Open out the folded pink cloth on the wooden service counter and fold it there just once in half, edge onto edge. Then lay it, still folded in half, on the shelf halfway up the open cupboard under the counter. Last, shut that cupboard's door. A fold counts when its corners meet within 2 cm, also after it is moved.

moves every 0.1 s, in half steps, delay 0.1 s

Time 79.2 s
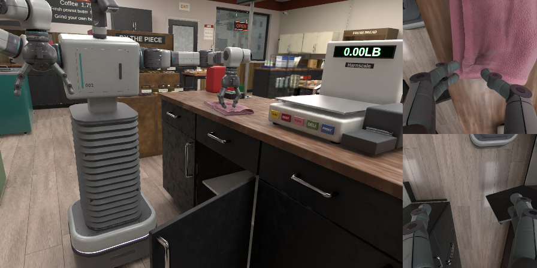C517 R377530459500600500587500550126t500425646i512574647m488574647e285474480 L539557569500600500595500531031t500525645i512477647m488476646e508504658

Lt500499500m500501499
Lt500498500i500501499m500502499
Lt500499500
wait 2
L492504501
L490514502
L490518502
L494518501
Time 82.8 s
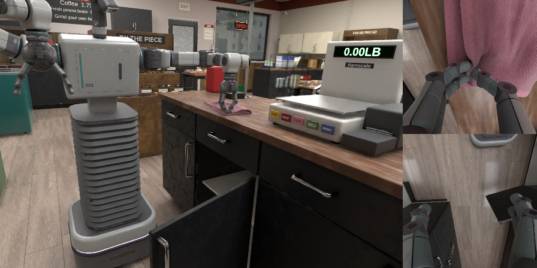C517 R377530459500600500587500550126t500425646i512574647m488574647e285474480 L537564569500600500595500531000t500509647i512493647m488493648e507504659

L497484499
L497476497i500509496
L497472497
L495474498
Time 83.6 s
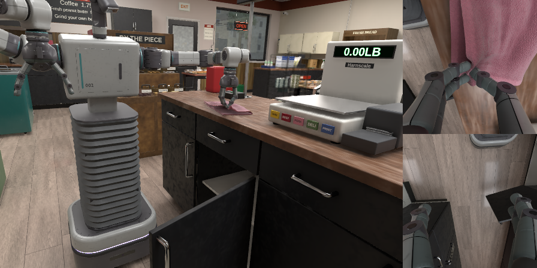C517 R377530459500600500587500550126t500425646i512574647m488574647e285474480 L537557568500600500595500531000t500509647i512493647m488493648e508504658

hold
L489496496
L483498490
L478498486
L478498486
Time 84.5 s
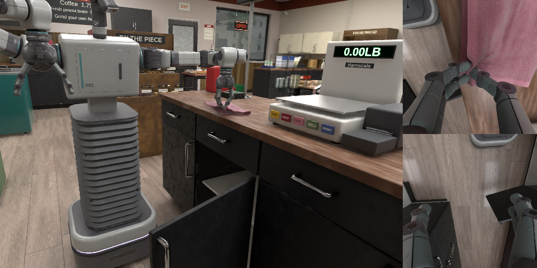C517 R377530459500600500587500550126t500425646i512574647m488574647e285474480 L531558564500600500595500531000t500509647i512493647m488493648e509504655

L489504494
hold
hold
hold
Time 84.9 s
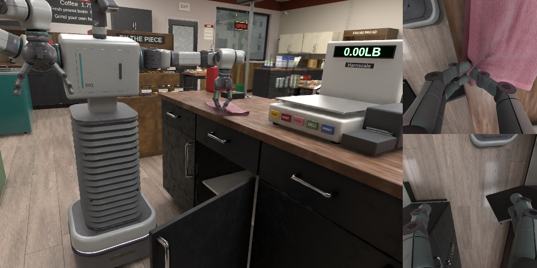C517 R377530459500600500587500550126t500425646i512574647m488574647e285474480 L529559563500600500595500531000t500509647i512493647m488493648e510504655

hold
L493500499500504500500
L488506497500508500500
L485508496500510500500
L485508496499510498500
hold
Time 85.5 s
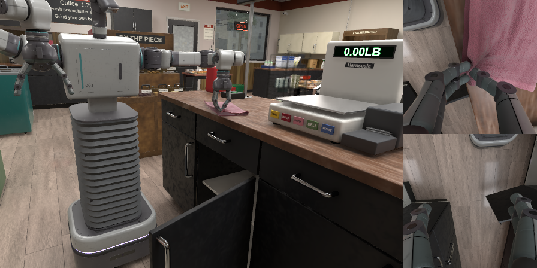C517 R377530459500600500587500550126t500425646i512574647m488574647e285474480 L528561562500600500597500526000t500509647i512493647m488493648e510505654

hold
L498496501500500500500
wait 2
Lt500493496i500503497m500504497
Lt500504498i500494499m500494499
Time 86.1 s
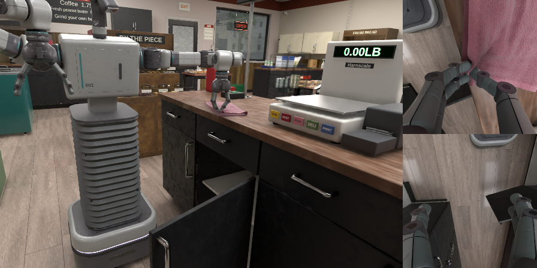C517 R377530459500600500587500550126t500425646i512574647m488574647e285474480 L527561562500600500597500524000t500509647i512493647m488493648e510505654

Lt500512499i500488499m500488499
Lt500513500i500487500m500487500
Lm500491500
Li500496500m500496500
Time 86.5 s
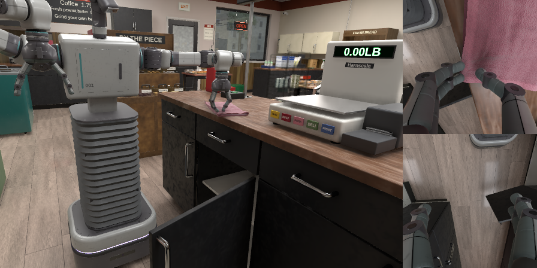C517 R377530459500600500587500550126t500425646i512574647m488574647e285474480 L527561562500600500597500524023t500521646i512481646m488481647e510505654

Lt500501500m500499500
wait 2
L498478501t500505500i500494500m500495500
L499460503500502500500t500509500i500490500m500490500
L502452504500508500500
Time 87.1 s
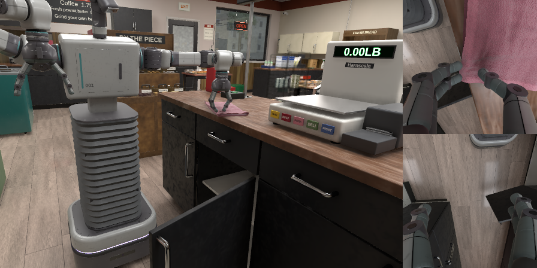C517 R377530459500600500587500550126t500425646i512574647m488574647e285474480 L527559561500600500597500524030t500524646i512477646m488477647e510504654

L504458505500518500500
L506472504500528500500
L509486505500534500500
L509492505500536500500
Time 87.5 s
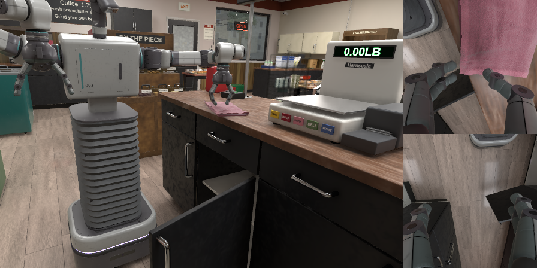C517 R377530459500600500587500550126t500425646i512574647m488574647e285474480 L528552562500600500600500509043t500530646i512470646m488470647e510504654

L510494507502536499500
L509494505502536499500
L509494505500538500500
L507494506500538500500
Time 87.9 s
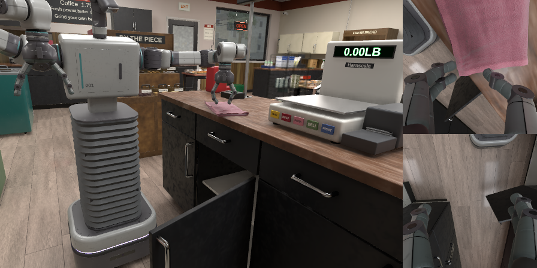C517 R377530459500600500587500550126t500425646i512574647m488574647e285474480 L531552563500600500599500483043t500531646i512470646m488470647e510504654

L508494507500536500500
L507494506500536500500
L509494505500536500500
L509496505500538500500
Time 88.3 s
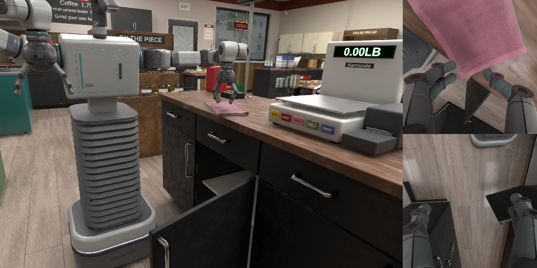C517 R377530459500600500587500550126t500425646i512574647m488574647e285474480 L533551564500600500591500458043t500531646i512470646m488470647e510504654

L507496506499536498500
L507494506499536498500
L510492507500536500500
L510494507500536500500
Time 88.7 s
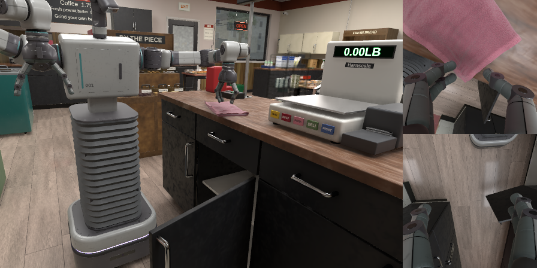C517 R377530459500600500587500550126t500425646i512574647m488574647e285474480 L535551565500600500576500435043t500531646i512470646m488470647e510504655

L509494505500538500500
L507494506500536500500
L507494506500536500500
L507494506500536500500
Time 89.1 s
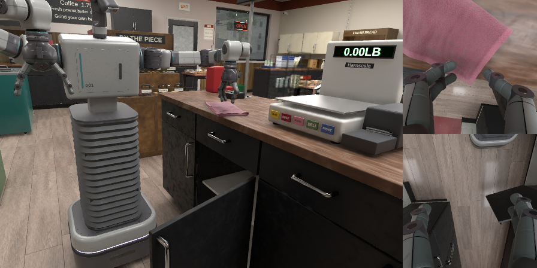C517 R377530459500600500587500550126t500425646i512574647m488574647e285474480 L537550566500600500556500417043t500531646i512470646m488470647e509503655

L509494505500536500500e503506497
Re502496499 L509494505500536500500e502506495
L506494504500534500500e503506497
L505492502499528498500
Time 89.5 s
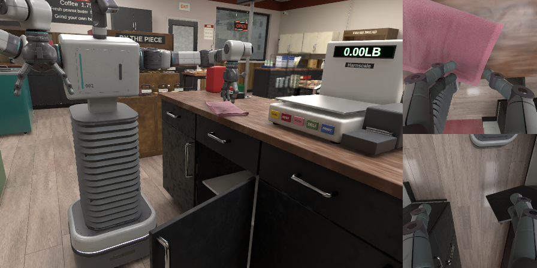C517 R377530459500600500587500550126t500425646i512574647m488574647e285473480 L539550567500600500533500406043t500531646i512470646m488470647e509504655

L502498505500520500500
L501496502500510500500
hold
hold
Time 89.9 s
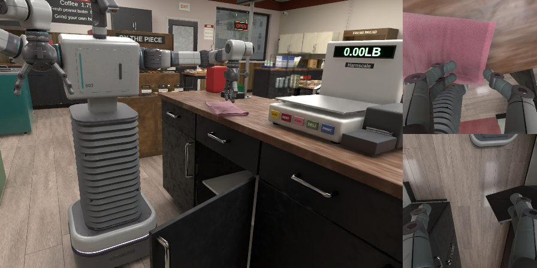C517 R377530459500600500587500550126t500425646i512574647m488574647e285473480 L540549567500600500521500402043t500531646i512470646m488470647e509504655

L496496502
hold
hold
L497516503500502500500
L495536504500504500500
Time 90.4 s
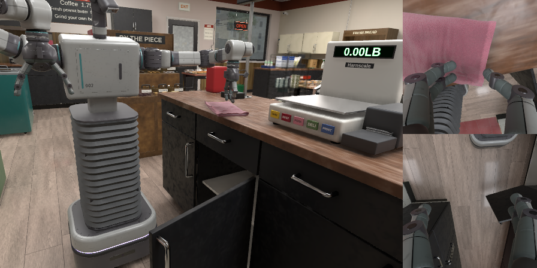C517 R377530459500600500587500550126t500425646i512574647m488574647e285473480 L540551567500600500521500402043t500531646i512470646m488470647e509504655

L494546505500506500500
L495542504
L497534503499502498500
L497526503
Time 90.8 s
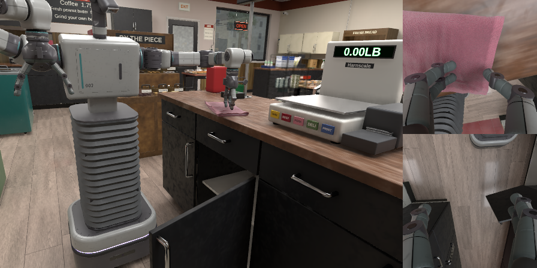C517 R377530459500600500587500550126t500425646i512574647m488574647e285473480 L540560568500600500518500402043t500531646i512470646m488470647e508504657

L496520502
L496518502
L498510501
L498502501
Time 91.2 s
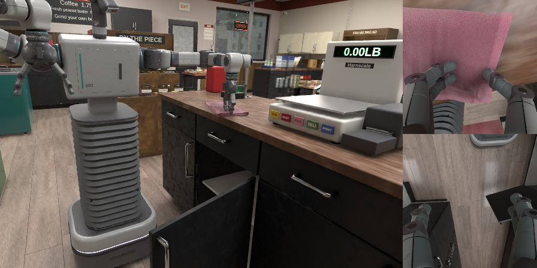C517 R377530459500600500587500550126t500425646i512574647m488574647e285473480 L540564568500600500518500402043t500531646i512470646m488470647e508504657

Lt500501500
hold
Lt500497500i500502500m500503500
Lt500495500i500504500m500505500
Lt500495500
Lt500495500i500504500m500505500
Lt500495500i500504500m500505500
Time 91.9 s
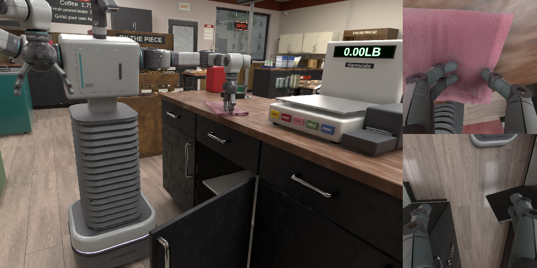C517 R377530459500600500587500550126t500425646i512574647m488574647e285473480 L540564568500600500518500402036t500527646i512473646m488473647e508505657

Lt500495500i500504500m500505500
Lt500495500i500504500m500505500
Lt500494500i500504500m500505500
Lt500494500i500504501m500505500
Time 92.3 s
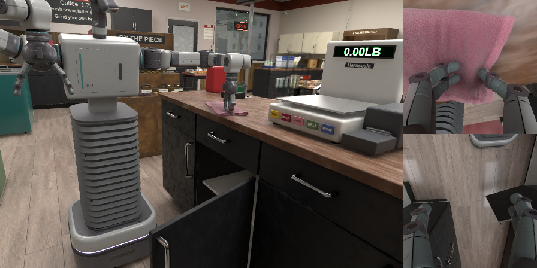C517 R377530459500600500587500550126t500425646i512574647m488574647e285473480 L540564568500600500518500402027t500521646i512477646m488478647e508505657

Lt500494500i500504501m500506500
Lt500494500i500505500m500506500
Lt500494500i500506500m500506500
Lt500494500i500506500m500506500
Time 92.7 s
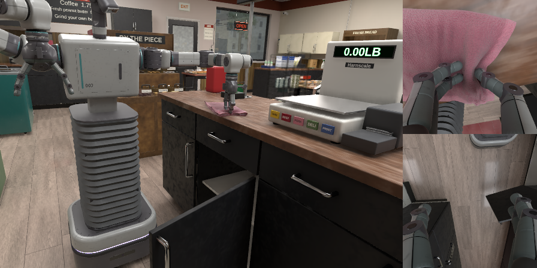C517 R377530459500600500587500550126t500425646i512574647m488574647e285473480 L540564568500600500518500402016t500515646i512481647m488482647e508505657

Lt500494499i500506499m500507499
Lt500493499i500507499m500507499
Lt500498499i500507499m500508499
Lm500507499
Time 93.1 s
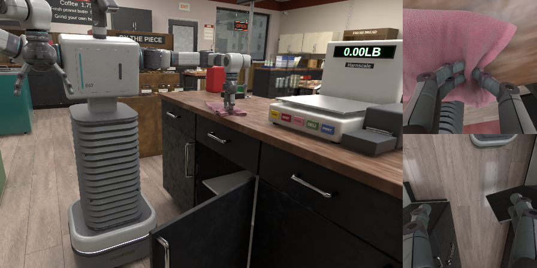C517 R377530459500600500587500550126t500425646i512574647m488574647e285473480 L540564568500600500518500402007t500511646i512486647m488487648e508505657

Li500506499m500508499
Li500506499m500508499
Li500506500m500503499
Li500506499
Li500507499
Lt500493497i500507497m500508497
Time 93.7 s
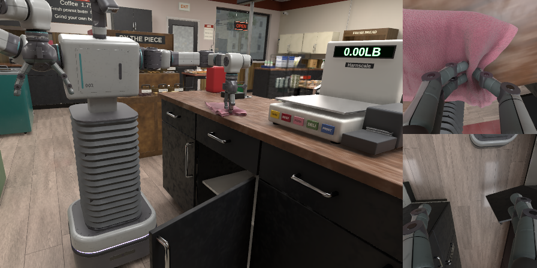C517 R377530459500600500587500550126t500425646i512574647m488574647e285473480 L540564568500600500518500402006t500513646i512490648m488490648e508505657

Lt500480490i500516492m500518492
Lt500469481i500525486m500526486
Lt500466478i500527485m500528484
hold
Lt500468479
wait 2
L497484503
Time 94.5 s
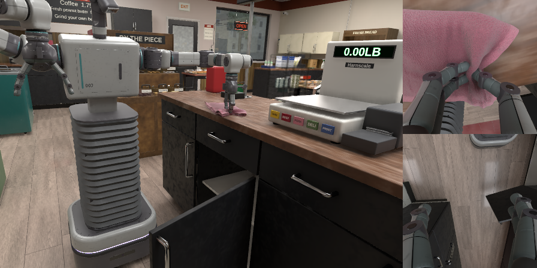C517 R377530459500600500587500550126t500425646i512574647m488574647e285473480 L540564568500600500518500402001t500511645i512492647m488492647e508505657

L497466508
L496454511
L495450513
L493440519
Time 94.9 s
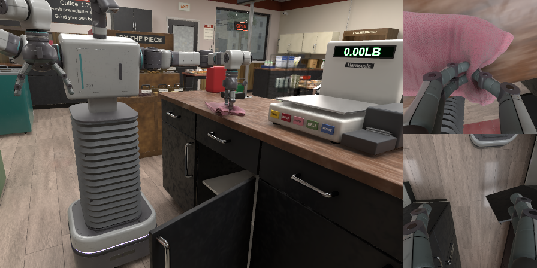C517 R377530459500600500587500550126t500425646i512574647m488574647e285473480 L539558570500600500518500402001t500511645i512492647m488493647e507504659

L494426525e496502511
L492418530e495506509
L492416530
L492428526
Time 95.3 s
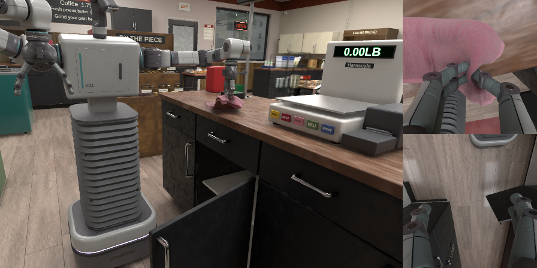C517 R377530459500600500587500550126t500425646i512574647m488574647e285473480 L538543575500600500518500402001t500511645i512492647m488493647e506504661

L495448518
L496470511
hold
hold
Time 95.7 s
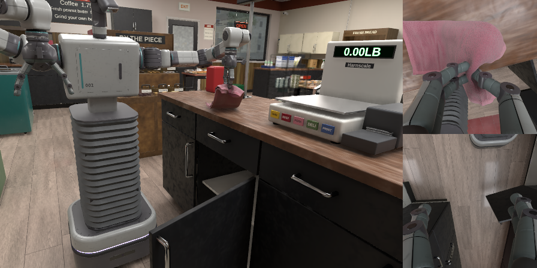C517 R377530459500600500587500550126t500425646i512574647m488574647e285473480 L538534578500600500518500402001t500511645i512492647m488493647e505504662

hold
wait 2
R496494502 L498492501
R496484502e502504495 L496482502e500478500
R496470502499500498500e501502493 L496468502e499456503
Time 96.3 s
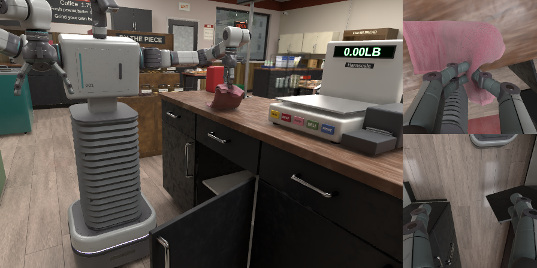C517 R377529459500600500587500550126t500425646i512574647m488574647e285474480 L538533578500600500518500402001t500511645i512492647m488493647e505503662

R496456502e502488495 L495456504e498442505
R495448504e504476498 L495446502497500499500e499438503
R495442504e506472499 L496440502e502438499
R498444501e507470501 L498442501e505442496
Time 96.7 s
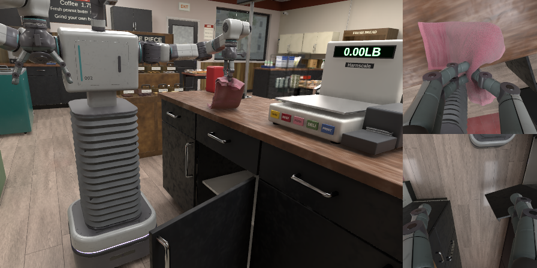C517 R376518460501600499587500550126t500425646i512574647m488574647e284470480 L537522579501600499518499402001t500511645i512492647m488493647e505490663

R499452498e507468501 L499450498e503448497
R499452498e505466502 L499452498e503450497
R498454501e506464504 L497452499e503452497
R496456502e505466502 L496454502e501454497
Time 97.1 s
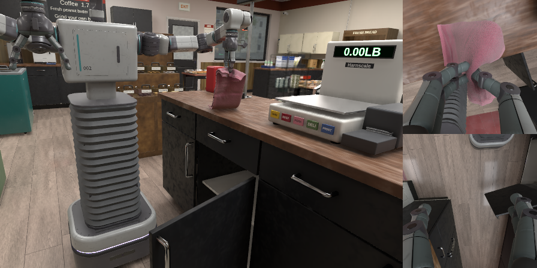C517 R377508460500600500587500550126t500425646i512574647m488574647e285463480 L538513578500600499518499402001t500511645i512492647m488493647e505480663

R496454502e505466502 L496450502e503454497
R496452502e505466502 L498450501e502454495
R498452501e507464501 L497450499e502452495
R497454499e507466501 L497452499e502454495
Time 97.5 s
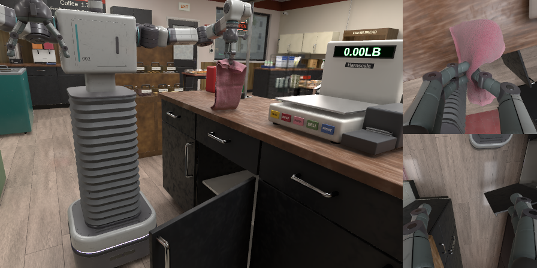C517 R377498460500600500587500550126t500425646i512574647m488574647e286456481 L538503578500600499518499402001t500511645i512492647m488493647e505470663

R497454499e507468501 L498452501e502454495
R497460499e508474499 L498456501e502456495
R497464499500500500500e506474499 L497462499500500500500e501454497
R498474501e505486498 L496474500e501464497
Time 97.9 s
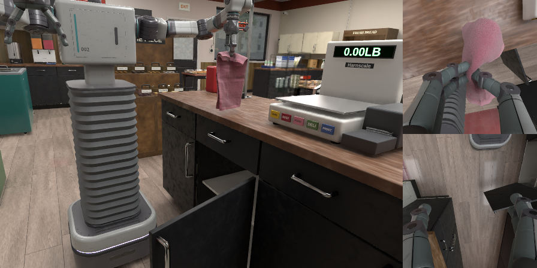C517 R377490459500600500587500550126t500425646i512574647m488574647e287450481 L538494578500600499518499402001t500511645i512492647m488493647e505460663

Re507502497 L496488502e503482497
Le502500495
L498496501500500500500
hold
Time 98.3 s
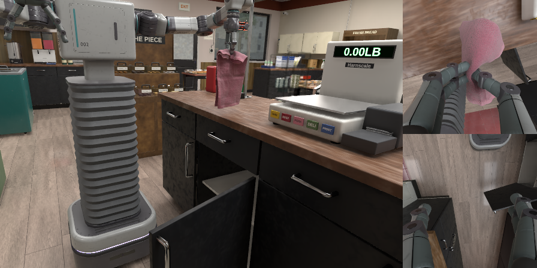C517 R377489459500600500587500550126t500425646i512574647m488574647e287450481 L538494578500600500518500402001t500511645i512492647m488493647e505458663

L496492502
hold
hold
hold
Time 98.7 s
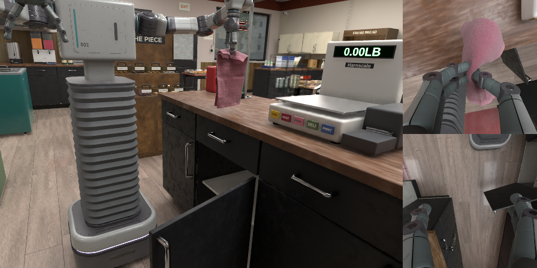C517 R377489460500600500587500550126t500425646i512574647m488574647e287450481 L538493578500600500518500402001t500511645i512492647m488493647e505458663

hold
hold
hold
hold
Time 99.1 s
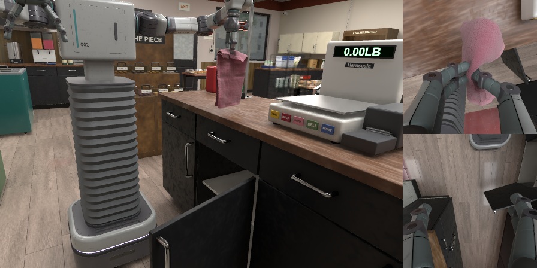C517 R377489459500600500587500550126t500425646i512574647m488574647e287450481 L538493578500600500518500402001t500511645i512492647m488493647e505458663

hold
hold
hold
hold
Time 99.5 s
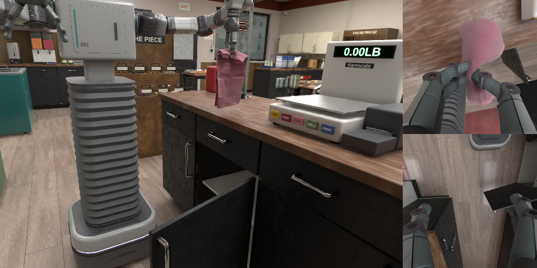C517 R377489460500600500587500550126t500425646i512574647m488574647e287450481 L538493578500600500518500402001t500511645i512492647m488493647e505458663

hold
hold
hold
hold
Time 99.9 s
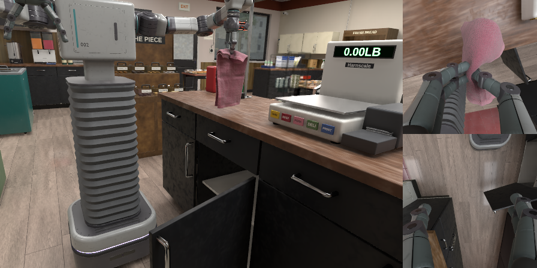C517 R377489459500600500587500550126t500425646i512574647m488574647e287450481 L538493578500600500518500402001t500511645i512492647m488493647e505458663

hold
hold
hold
hold
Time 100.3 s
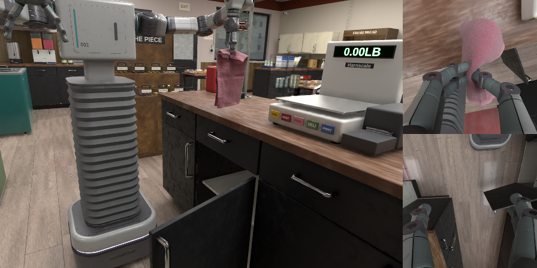C517 R377489459500600500587500550126t500425646i512574647m488574647e287450481 L538493578500600500518500402001t500511645i512492647m488493647e505458663

hold
hold
hold
hold
